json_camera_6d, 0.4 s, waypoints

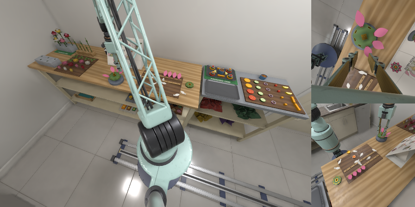R -331 -338 971, 1 60 80, -3 -80 60, 45. Base. Camera 745, 0 -58 -81
{"arm": {"position": [-0.331, -0.338, 0.971], "rotation": [-0.999, 0.034, -0.007, -0.031, -0.798, 0.602], "gripper": 0.045}, "base": [0.000, 0.000, 0.000]}

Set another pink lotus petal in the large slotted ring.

{"arm": {"position": [-0.211, -0.357, 0.996], "rotation": [-0.857, -0.381, 0.347, 0.514, -0.675, 0.529], "gripper": 0.045}, "base": [0.000, 0.000, 0.000]}
